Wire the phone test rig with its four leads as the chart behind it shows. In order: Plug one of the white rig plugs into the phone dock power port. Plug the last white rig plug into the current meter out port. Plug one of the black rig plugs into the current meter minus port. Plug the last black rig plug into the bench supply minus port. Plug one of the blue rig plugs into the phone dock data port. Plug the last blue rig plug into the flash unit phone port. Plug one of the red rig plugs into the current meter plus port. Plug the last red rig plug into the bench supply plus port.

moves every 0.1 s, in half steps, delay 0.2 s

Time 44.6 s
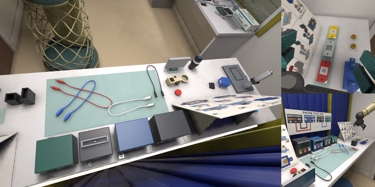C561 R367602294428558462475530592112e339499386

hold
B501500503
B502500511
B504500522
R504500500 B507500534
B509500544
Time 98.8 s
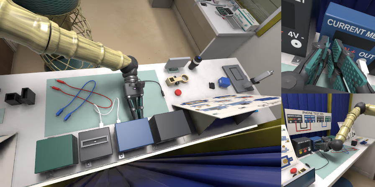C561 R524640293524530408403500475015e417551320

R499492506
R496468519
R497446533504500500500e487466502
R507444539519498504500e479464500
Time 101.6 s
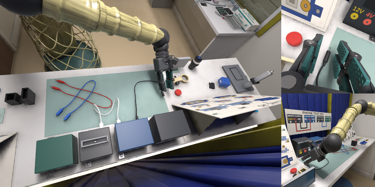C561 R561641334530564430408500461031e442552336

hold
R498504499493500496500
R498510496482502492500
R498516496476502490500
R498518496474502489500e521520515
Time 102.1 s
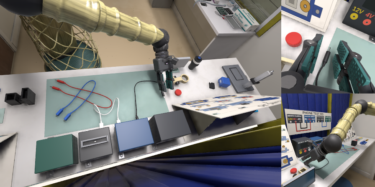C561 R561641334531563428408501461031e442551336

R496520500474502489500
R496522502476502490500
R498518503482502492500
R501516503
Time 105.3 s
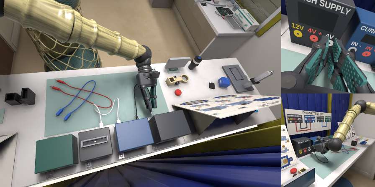C561 R539638306524538411403500474010e430549327

hold
hold
R502500501
R502498504
hold
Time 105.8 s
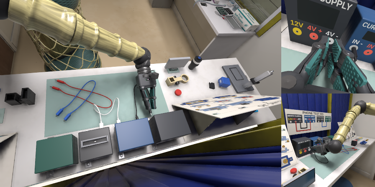C561 R539639306524537410403500474010e430550327

hold
R500500500
hold
R499500495500502500500
R497498485502504501500
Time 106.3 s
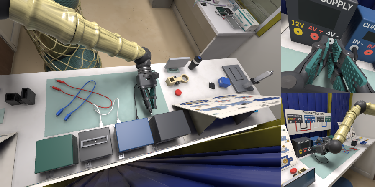C561 R539639306524537410403500474010e430550328

R499498478
R502498480
R504498486
R503498488
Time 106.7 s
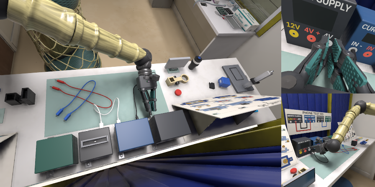C561 R539639303522538410403500476010e430550327

R502500489e496506495
R502500489e496506495
R503500490e498508496
Re498502499
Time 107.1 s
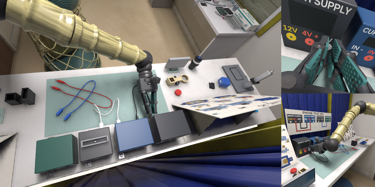C561 R540639300522538410403500476010e430550327

hold
hold
hold
R502500489
R504500481
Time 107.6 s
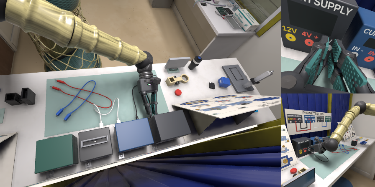C561 R540639299522538410403500476010e429551327

R505500480
R505500480
R504500481
hold
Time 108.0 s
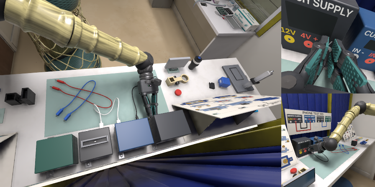C561 R540639298522539411403500476010e429551327

R499500497
R498498503
hold
R498498503500502500500
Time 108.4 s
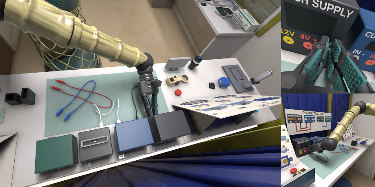C561 R540639297523538410403500476010e429551327

hold
hold
R500498500500500500500
hold
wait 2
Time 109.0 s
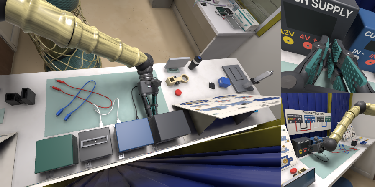C561 R540639297522538410403501476010e429551327

R499500502500500500521
hold
hold
hold
R499490506
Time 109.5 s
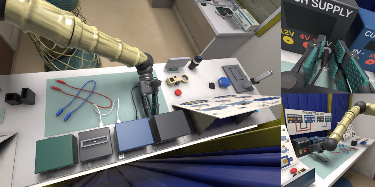C561 R540639297522538410403501476032e429551327

R493464519
R481446528503504502500e479462497
R459444522516510505500e460462486
R437460512529516505500e442464476
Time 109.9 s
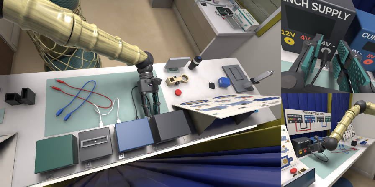C561 R540636299522538410403501476031e429548327

R421476500532518505500e430474469
R412490495532518505500e423486465
R406498491530520504500e417494463
R399500490529522503500e416498465
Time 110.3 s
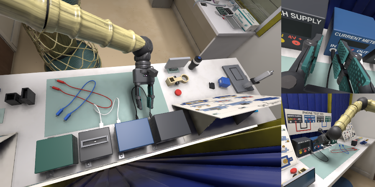C561 R527627302512554417401501486031e417541322

R395502490527522502500e413498467
R394500491522522501500e410500471
R393500493518522501500e411502474
R394502496513522501500e414504477
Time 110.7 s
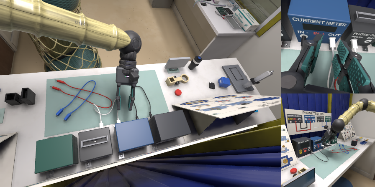C561 R506627300500570429400501501031e398539315

R394502496509522501500e417498484
R393502497504524500500e424502488
R394500498499524502500e427502490
R393500500494522503500e432502493
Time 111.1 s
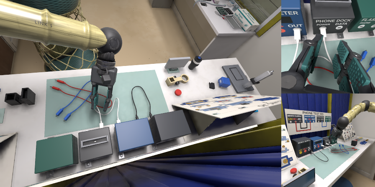C561 R482627299490577437401501516031e379539310

R392502502490522506500e436502495
R397512502487524506500e449508496
R410536499484524507500
R433554496483522509500e513498501
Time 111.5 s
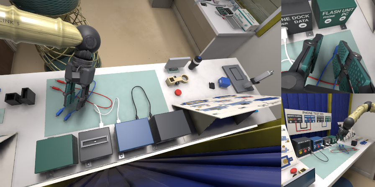C561 R459627299479574436405501532031e363540308

R465562493488516509500e540490503
R489550496493510505500e539504500
R498528499
R498508499
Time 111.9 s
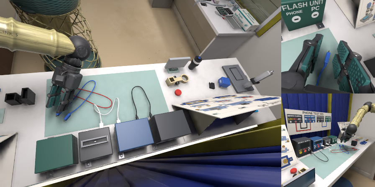C561 R445637298466566433411501545031e363541308

hold
hold
R493502508489502496486e513484505
R483506513476504490500e532470512
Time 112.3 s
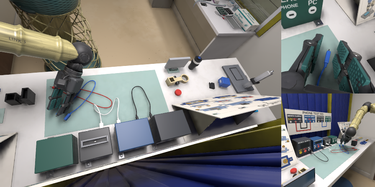C561 R444641298464565433412500547031e365542308

R479506516469504489500e545464515
R479504516469504489500e553468517
R479506516472506488500e556470519
R479506516472506488500e562474520
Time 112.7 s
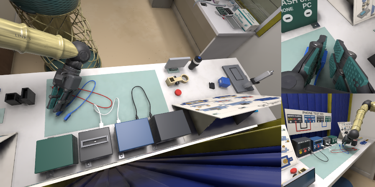C561 R441642300466556424413513548017e371537310

R479506516471506490500e567478521
R481508517475506492500e570484523
R487514511484504495500e557492517
R495516504e540496512
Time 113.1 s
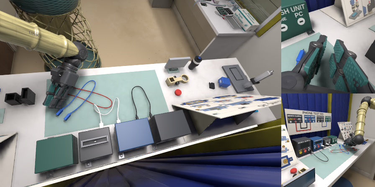C561 R436643303468540414417531546017e384531314

R505512496e531490514
R517504491e529488514
R522500490500498500500e522492510
R522502490500496500500
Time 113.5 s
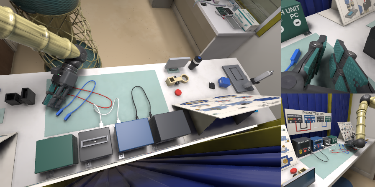C561 R435646304467535412418536545017e394529317

R523504488502492501500
R523502488502488501500
R523502488501486498500
R520502489501486498500
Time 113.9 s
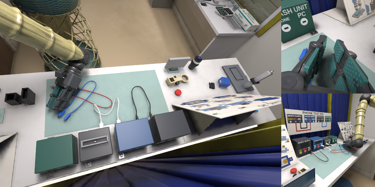C561 R440647301469535411417535543017e398527319

R513504489500486500500e494498499
R510504492501488503500
R508506493505490515500
R510508492509490524500
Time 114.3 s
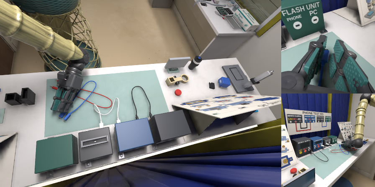C561 R444647299478535409413535534018e398526320

R507510495511492529500e519494511
R504510498510494531500e522498510
R503512499511498529500e526500511
R504512498510500527500e524500510
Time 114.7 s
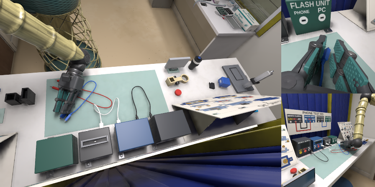C561 R446647298479536409406519529017e402524322

R501510498507500516500
hold
hold
R498506499500500500491
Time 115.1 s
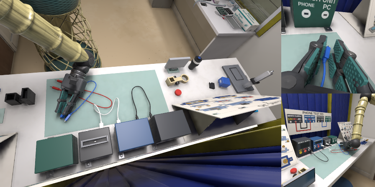C561 R447648298473537411404500529017e406523324

R498504499502500501491
R498502499502500501492
R498502499501500498495
R498502499501500498495
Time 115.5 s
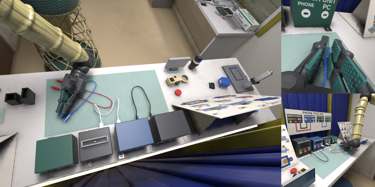C561 R447648298473537411404500529009e406523325

R498502499500500500495
hold
hold
hold
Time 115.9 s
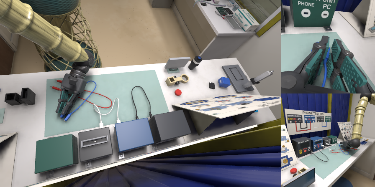C561 R447648298473537411404500529009e406522324

hold
R500500500
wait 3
R500500500500500500522
hold
